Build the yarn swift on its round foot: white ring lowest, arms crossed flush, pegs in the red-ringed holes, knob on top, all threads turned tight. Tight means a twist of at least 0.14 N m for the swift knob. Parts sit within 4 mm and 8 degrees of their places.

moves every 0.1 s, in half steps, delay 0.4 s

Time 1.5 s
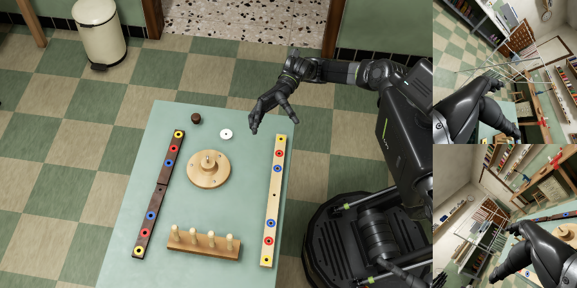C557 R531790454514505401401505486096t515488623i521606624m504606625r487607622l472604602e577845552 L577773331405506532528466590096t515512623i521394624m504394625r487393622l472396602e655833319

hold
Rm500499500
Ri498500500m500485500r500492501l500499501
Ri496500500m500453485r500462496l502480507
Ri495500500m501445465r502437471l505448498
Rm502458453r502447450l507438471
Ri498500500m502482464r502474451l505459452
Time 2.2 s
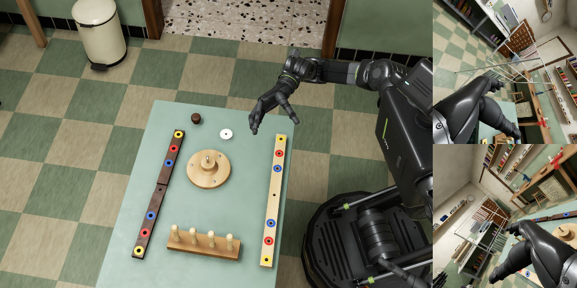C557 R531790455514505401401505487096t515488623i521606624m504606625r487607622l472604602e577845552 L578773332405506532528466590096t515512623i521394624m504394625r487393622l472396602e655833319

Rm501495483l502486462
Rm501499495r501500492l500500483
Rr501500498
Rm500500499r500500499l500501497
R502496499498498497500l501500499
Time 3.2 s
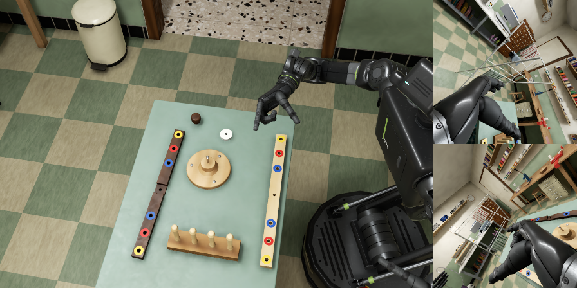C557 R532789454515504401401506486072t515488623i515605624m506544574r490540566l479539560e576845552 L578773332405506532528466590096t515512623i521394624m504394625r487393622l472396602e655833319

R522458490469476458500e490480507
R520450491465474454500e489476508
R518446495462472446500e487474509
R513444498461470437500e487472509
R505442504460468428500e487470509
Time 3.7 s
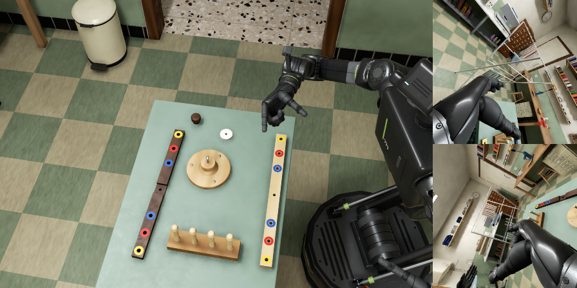C557 R537781451526480406408524469072t515488623i515606624m506543574r490540566l479539560e575842553 L578773332405506532528466590096t515512623i521394624m504394625r487393622l472396602e655833319

R493440507458468419500e488468511
R480442514457466413500e488466511
R468444517455466407500e489462512
R454454522456466402500e490462514
R441462524454466395500
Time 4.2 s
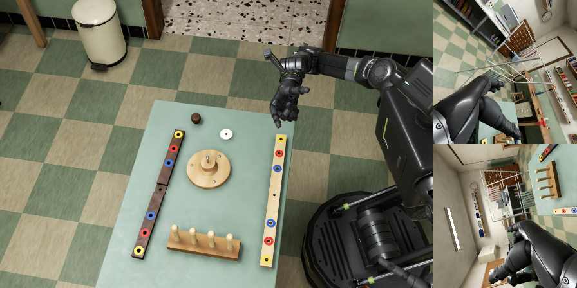C557 R540765451524435428443551436072t515488623i515606624m506543574r490540566l479539560e571835555 L578773332405506532528466590096t515512623i521394624m504394625r487393622l472396602e655833319

R429474527452468389500
R420488529451472388500
R414504533448474387500
R409520537446478384500
R410534538445482385500
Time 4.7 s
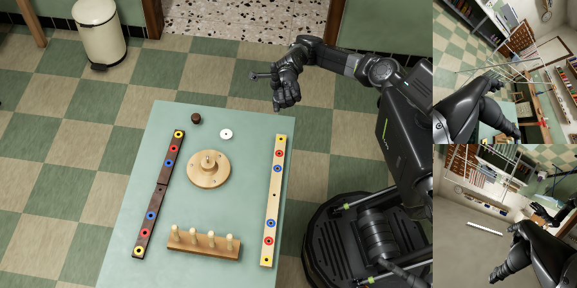C557 R526752457468414460512538408072t515488623i515606624m506543574r490540566l479539560e568825558 L577773332405506532528466590096t515512623i521394624m504394625r487393622l472396602e655833319

R416546541440488386500
R423560544438494387500e507464514
R433570547437500392500e511460516
R443574552437508395500e514462517
R458578551438514400500e513468515
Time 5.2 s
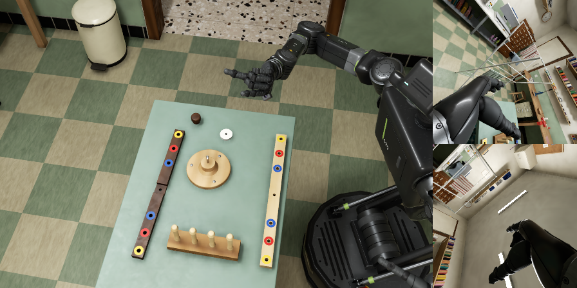C557 R501758467408469478533463413072t515488623i515606624m506543574r490540566l479539560e568814562 L577773332405506532528466590096t515512623i521394624m504394625r487393622l472396602e655833319

R470580552438518404500e515470514
R481580550441524412500e515474514
R493574549444528420500e516474513
R502570545449530426500e516478513
R510562542452530431500e515480511
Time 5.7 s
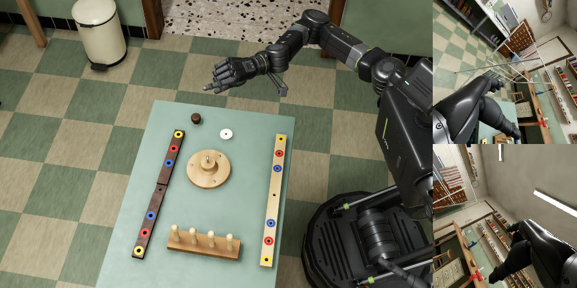C557 R486781479415547477468419451072t515488623i515606624m506543574r490540566l479539560e571805566 L577773332405506532528466590096t515512623i521394624m504394625r487393622l472396602e655833319

R515558539458532436500e511484509
R517550535464530445500e510486508
R519542531470528450500e509488506
R521534527475526457500e509490506
R519528521479522466500e508492504
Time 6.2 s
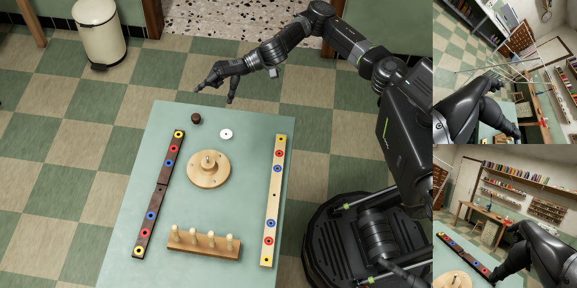C557 R488801490453579461414450501072t515488623i515606624m506543574r490540566l479539560e575799570 L577773332405506532528466590096t515512623i521394624m504394625r487393622l472396602e655833320

R516524516483518473500e504496502
R512514514488514479500e504494502
R508510509493508486500e504494502
R503504505497504492500
hold
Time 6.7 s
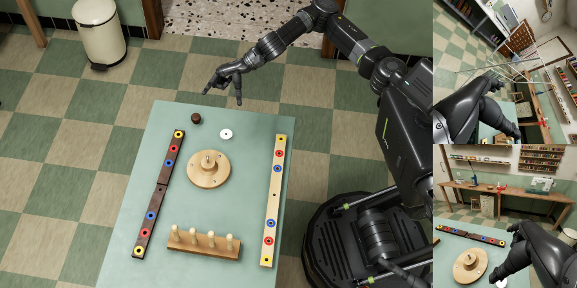C557 R493811497475582449405490531072t515488623i515606624m506543574r490540566l479539560e578797571 L578773332405506532528466590096t515512623i521394624m504394625r487393622l472396602e655833319

hold
R500498500
hold
hold
R502526503t500502501i500498501
R503552508t500507501i500493501
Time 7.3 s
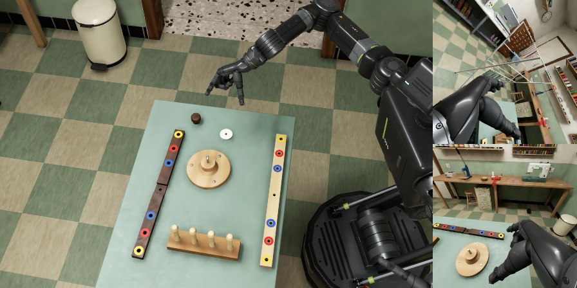C557 R495813498480582447407500536072t515488623i515606624m506543574r490540566l479539560e579795572 L577773332405506532528466590096t515512623i521394624m504394625r487393622l472396602e655833319

R504572512t500512501i500488501
R504574512t500514501i500488500
R504576512
R504576509i500492500
R503576508t500503498
R501576504t500497499i500497500
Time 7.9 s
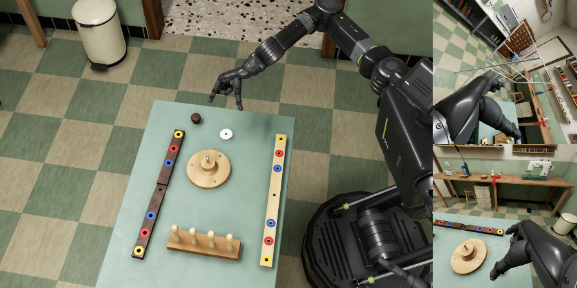C557 R496824500480582447407500536058t515496624i515594626m506543574r490540566l479539560e581798573 L577773332405506532528466590096t515512623i521394624m504394625r487393622l472396602e655833319

R499574498t500510500i500487499m500500499r500500498l500501499
R497572492t500502500i499500500m500500501r500500499l500501500
R496562488t500509500i500493500m500500499
R495546489t499500500i500506500m500500501r500500501e488512494
R495524493t499500500e493504497
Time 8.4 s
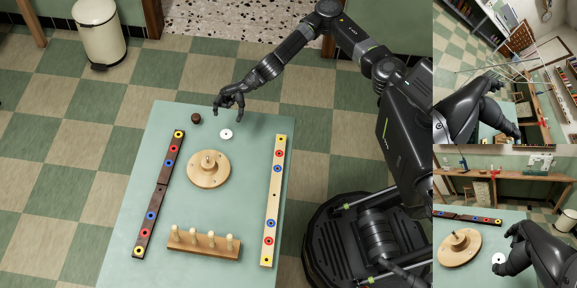C557 R496844502480582447407500536045t515504624i516585626m506543574r490540566l479539560e585803575 L578773332405506532528466590096t515512623i521394624m504394625r487393622l472396602e655833319

R499508498t500498500e496498498
hold
R500498500
hold
hold
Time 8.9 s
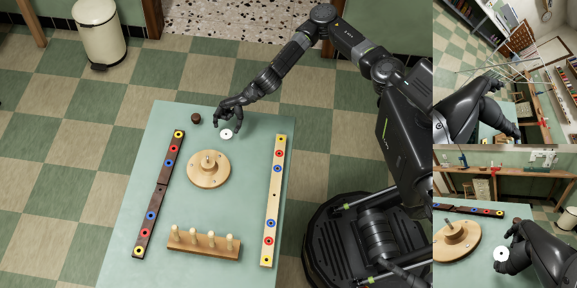C557 R495856499479582447407500536038t514510625i515583625m506543575r490540566l479540560e582806573 L577773332405506532528466590096t515512623i521394624m504394625r487393622l472396602e655833319

R498498501
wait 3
R498512497499500503500
R497524492
R498530494500498500500
R499526496t500503500i500497500
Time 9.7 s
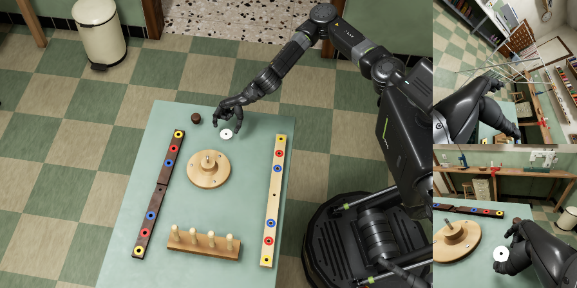C557 R495856499479582447407500537040t515509625i515584625m506543575r490540566l479540560e582806573 L577773332405506532528466590096t515512623i521394624m504394625r487393622l472396602e655833319

R501520497t500505500i500495500
R500516500t500505500i500495500
Rt500504500i500495500
Rt500503500i500495500
R500500500t500503500i500495500
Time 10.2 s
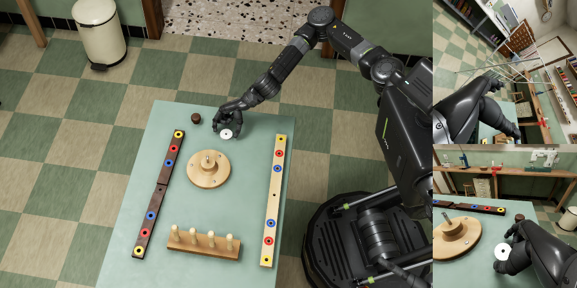C557 R495862498479582447407499536038t515511625i515583625m506543575r490540566l479540560e581808572 L577773332405506532528466590096t515512623i521394624m504394625r487393622l472396602e655833319

Rt500504500i500495500
Rt500504500i500495500
Rt499505500i499495500
Rt499505500i499498500
Rt500507499i501494499m500500499r500500499l500500499
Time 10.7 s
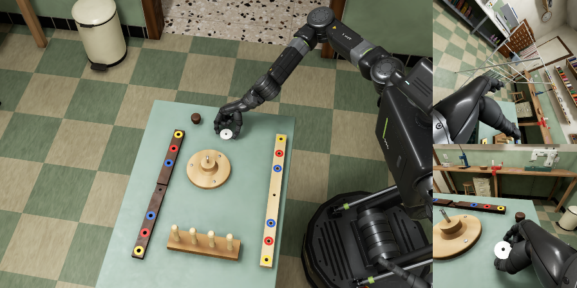C557 R495863498479582447407499536029t516516625i515575625m506543575r490540566l479540560e580809572 L578773332405506532528466590096t515512623i521394624m504394625r487393622l472396602e655833319

Rt500514497i502486497m500500497r500500497l500500497
Rt501520495i503480494
R500496500m500500497r500500497l501500497
R500482500t501517496i502484495m500500497r500500497l501501498
R498464497t500508498i500493499m500500497r500500497l501501498
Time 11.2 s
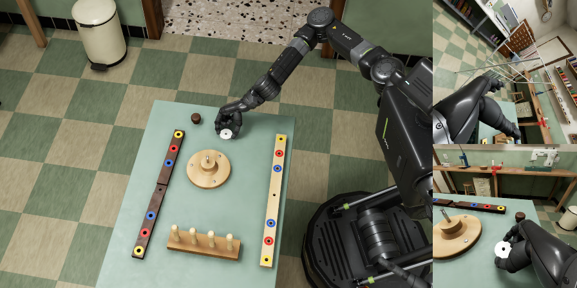C557 R495863498479582447407500536024t516519625i515572626m506543574r490540566l479540559e580809572 L578773332405506532528466590096t515512623i521394624m504394625r487393622l472396602e655833319

R494446487t498489504i497514505m500500504r500500504l500499504
R493458486t499492504i498510505
Rt499495504i499506504
Rt500503501i500499501l500500501
Rt500506500i500496500
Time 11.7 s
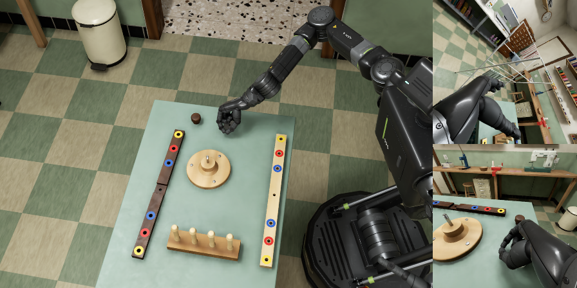C557 R495859498479582447407499536000t516539620i517552621m506543569r490540561l479540555e581808572 L577773332405506532528466590096t515512623i521394624m504394625r487393622l472396602e655833319

Rt500507500i500495500
hold
Rt500504500i501495500
R501498502t500499500i500499500
R507496517500504500500t500491500i499508500
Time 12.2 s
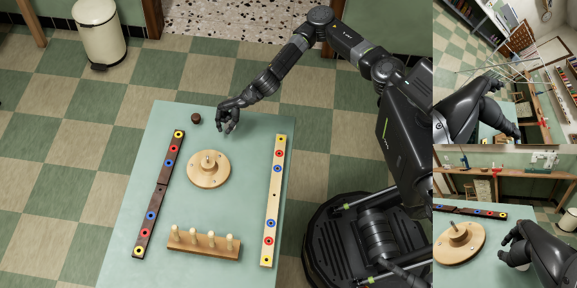C557 R494855496479582447407499536001t515535624i516559625m506543574r490540566l478539560e579807571 L577773332405506532528466590096t515512623i521394624m504394625r487393622l472396602e655833319

R515490539500508500500t500485500i499514500
R522490556500512500500t500482500i499518500
R525494561501512497500t500482500i500519500
R520506547501508497500t500483500i500517500
R511516526t500489500
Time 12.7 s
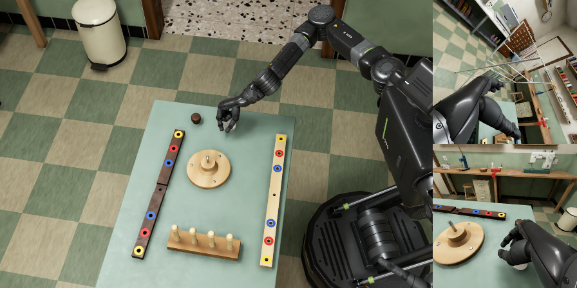C557 R495855498478582447407499538002t515534625i516559626m506544575r490540566l478539560e580807572 L577773332405506532528466590096t515512623i521394624m504394625r487393622l472396602e655833319

R502518510
hold
hold
hold
R499510496
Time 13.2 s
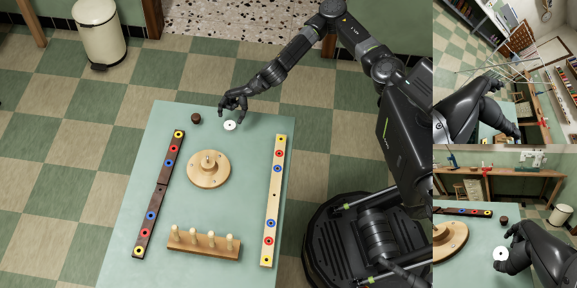C557 R499856510475582449410500544038t515510625i515584626m506544575r490540566l478539560e590804577 L578773332405506532528466590096t515512623i521394624m504394625r487393622l472396602e655833319

R496524491
R496530491
R497526495t500504500i500498500
R499520498t500506500i500496500
R499514498499500503500
R500508500t500504500i500496500
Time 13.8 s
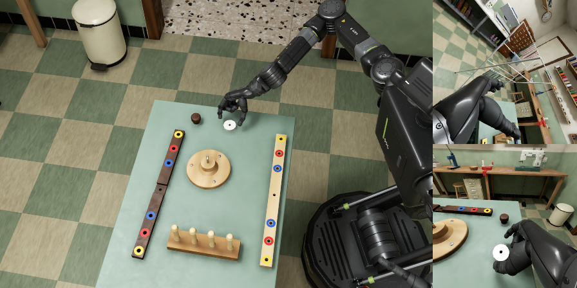C557 R499859509476582449410500544040t515509625i515584626m506544575r490540566l478539560e589805577 L578773332405506532528466590096t515512623i521394624m504394625r487393622l472396602e655833319

Rt500503500i500495500
Rt499503500i499495500
Rt499504500i500495500
Rt499504500i500494500
Rt499505500i500494500
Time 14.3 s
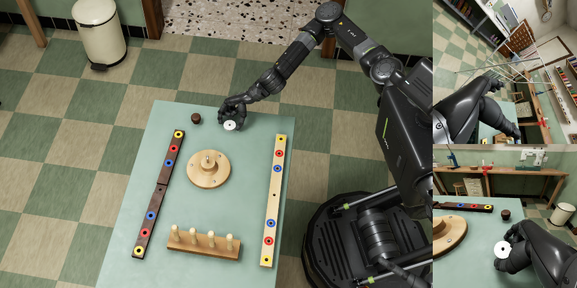C557 R499863508475582449410499544032t516514625i515580626m506544575r490540566l478539560e588807576 L578773332405506532528466590096t515512623i521394624m504394625r487393622l472396602e655833319

Rt499505500i500494500
Rt499502499i500498499
Rt499509498i501491498m500500499r500501499l500500499
Rt500516497i502485496m500500497r500500497l501500497
Rt499513498i501489498
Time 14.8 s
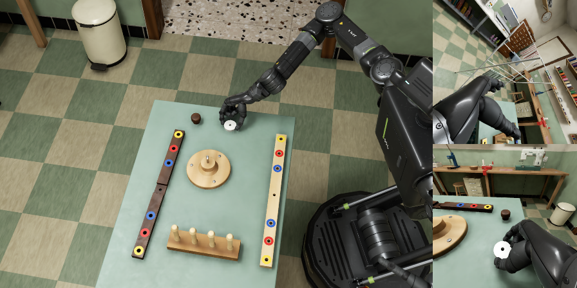C557 R499863508475582449410500544026t516517625i515572626m506543574r490540566l478539560e588807576 L578773332405506532528466590096t515512623i521394624m504394625r487393622l472396602e655833319

Rt500510498i501491498m500500497r500500497l501501497
R499490498m500500497r500500497l501501497
R499470498m500500497r500500497
R493446486t500509499m500500497r500500497l500500498
R483428465500498500500
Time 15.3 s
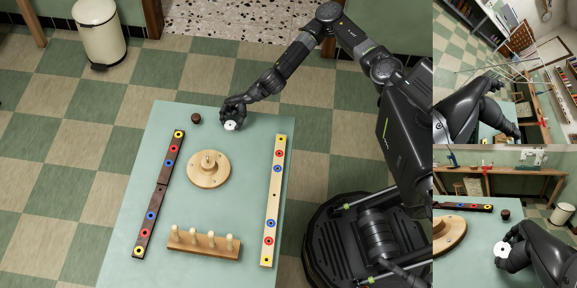C557 R499864508475582449410499544023t516519624i515570625m506544572r490540564l479539557e588807576 L578773332405506532528466590096t515512623i521394624m504394625r487393622l472396602e655833319

R472428439499496498500m500500497r500501497l500500498e454496479
R463440419497494499500e434500465
R458452408497494499500m500500497l500501498e424504453
R457456403497494499500e420504444
R457456403496494501500m500501498r500501499e425502440
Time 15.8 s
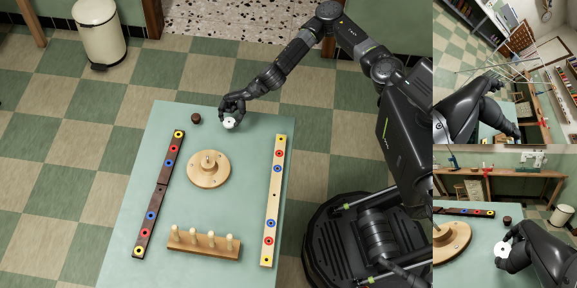C557 R497854505475582449410499543024t516518624i515570625m507544568r490540560l479540554e586806575 L578773332405506532528466590096t515512623i521394624m504394625r487393622l472396602e655833319

R458458408497494502500e428496435
R461464413497494502500
R466478424498494501500t501510499m500501499r499501499l500501499
R476498444
R487516470
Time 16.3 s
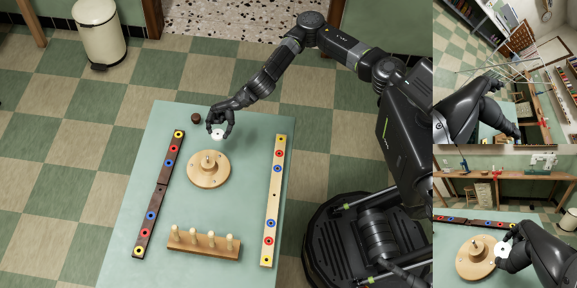C557 R487841482478581445408501538024t515518624i515570625m507544564r490541557l478541552e567806562 L577773332405506532528466590096t515512623i521394624m504394625r487393622l472396602e655833320

R495522489
hold
R501502502
hold
hold
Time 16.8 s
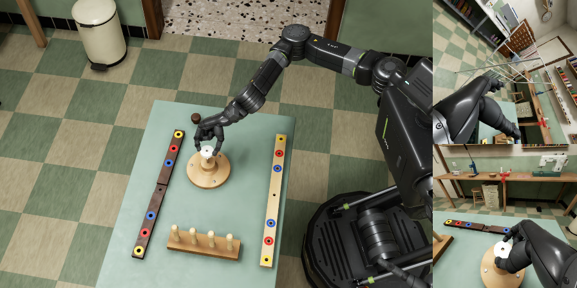C557 R479838464480580444406501534024t516519625i515570625m506545563r490542556l478542551e555807549 L577773331405506532528466590096t515512623i521394624m504394625r487393622l472396602e655833320

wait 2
R502498503
hold
R502498503
hold
R501498502
Rt502510498i501492498r500501500
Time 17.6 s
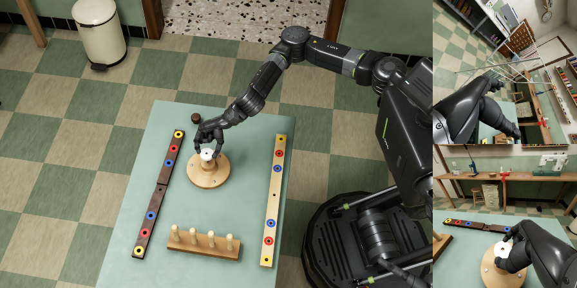C557 R479840464480580443406501535024t516519625i515570625m506545563r490542556l478542551e555808549 L577773332405506532528466590096t515512623i521394624m504394625r487393622l472396602e655833320

R501502502497500499500
R500504500494500499500
R501506502
R501504502
R501508502
R500510500
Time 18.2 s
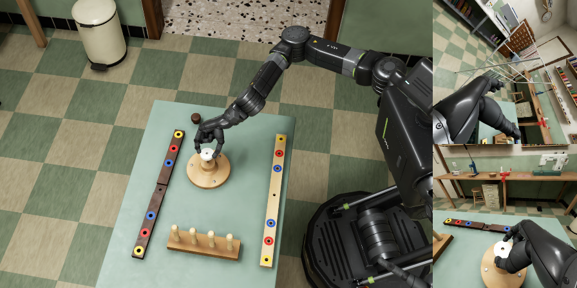C557 R480840464480579442406502535024t517519624i515571625m506545563r490543556l478542551e555808549 L577773332405506532528466590096t515512623i521394624m504394625r487393622l472396602e655833320

R500512500
R501510502
R501510502
R501510502
R501510502t500508499i501490498
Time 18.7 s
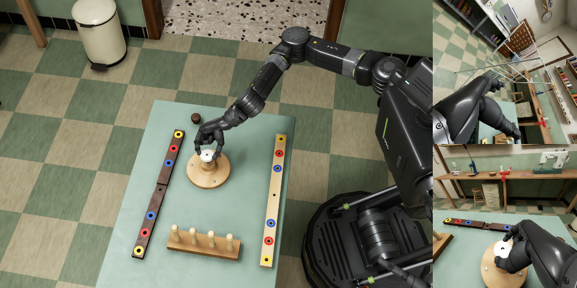C557 R480842464480579442406502535024t517519624i515571625m506545563r490543556l478542551e556809549 L577773332405506532528466590096t515512623i521394624m504394625r487393622l472396602e655833320

R501510502
R501510502
R501510502
R500510500e498498501
R500510500
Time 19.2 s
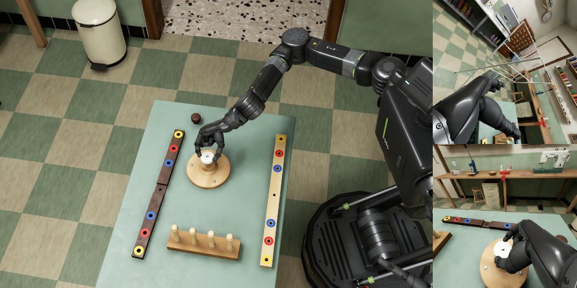C557 R480845464480579442406502535024t517519624i515571625m506545563r490543556l478542551e556811549 L577773332405506532528466590096t515512623i521394624m504394625r487393622l472396602e655833320

R501510502
R501510502
R501510502
R501512502
R501508502
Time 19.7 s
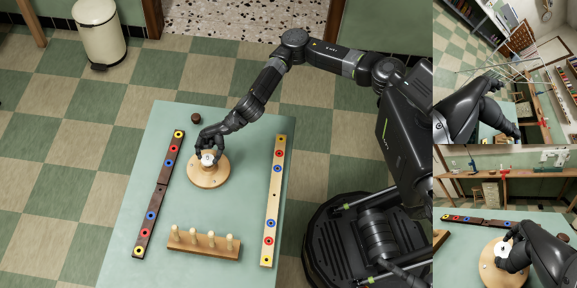C557 R480848464480579442406502535024t516519624i515571625m506545563r490543556l478542551e556811549 L577773332405506532528466590096t515512623i521394624m504394625r487393622l472396602e655833319

hold
R500500500
hold
hold
Ri501493499
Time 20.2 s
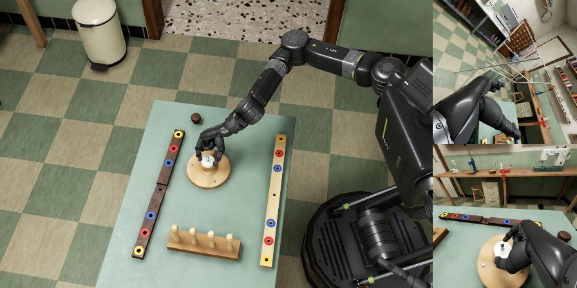C557 R480851464480579442406502535024t516519624i515571625m506545563r490543556l478542551e556813549 L577773332405506532528466590096t515512623i521394624m504394625r487393622l472396602e655833319

Rt500501501i501502502m500497510
Rt500491502i502514503m499504537r500499502l500499501
Rt499477501i505524501m499534557r500499504
Rt499471498i505524499m502559550r500499506l500499504
Ri503516497m504553527r500499504l501499505
R501512504501500497500i503510497m500537509l501499504
